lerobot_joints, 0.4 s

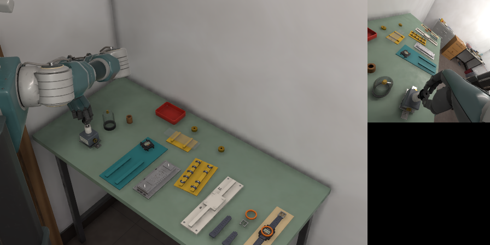R joints 64 27 -98 77 82 -102 -163, 449 -149 926, 0 1 -100, -79 -61 0, 16, tips 13 31 124, 24 62 126, 6 62 125, -10 43 57, -22 41 52. Torso joints 895. Base. Camera -1029 -466 2241, 73 -3 -68, -6 -100 -2
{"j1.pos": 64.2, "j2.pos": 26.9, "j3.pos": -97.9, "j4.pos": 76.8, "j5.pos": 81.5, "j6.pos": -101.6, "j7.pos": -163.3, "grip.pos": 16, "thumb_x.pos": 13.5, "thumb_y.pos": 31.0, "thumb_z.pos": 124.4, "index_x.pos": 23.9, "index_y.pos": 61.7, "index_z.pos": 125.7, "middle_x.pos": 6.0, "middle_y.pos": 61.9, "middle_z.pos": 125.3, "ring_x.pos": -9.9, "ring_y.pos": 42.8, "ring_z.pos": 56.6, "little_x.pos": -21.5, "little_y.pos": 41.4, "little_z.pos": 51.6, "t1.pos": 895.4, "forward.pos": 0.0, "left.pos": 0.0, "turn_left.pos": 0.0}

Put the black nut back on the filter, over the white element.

{"j1.pos": 62.9, "j2.pos": 26.0, "j3.pos": -98.2, "j4.pos": 74.5, "j5.pos": 80.6, "j6.pos": -100.3, "j7.pos": -164.3, "grip.pos": 1, "thumb_x.pos": 14.3, "thumb_y.pos": 38.4, "thumb_z.pos": 122.7, "index_x.pos": 22.5, "index_y.pos": 55.4, "index_z.pos": 123.9, "middle_x.pos": 6.0, "middle_y.pos": 59.8, "middle_z.pos": 124.4, "ring_x.pos": -10.0, "ring_y.pos": 43.0, "ring_z.pos": 56.7, "little_x.pos": -21.3, "little_y.pos": 41.2, "little_z.pos": 51.8, "t1.pos": 895.4, "forward.pos": 0.2, "left.pos": -0.1, "turn_left.pos": 0.0}
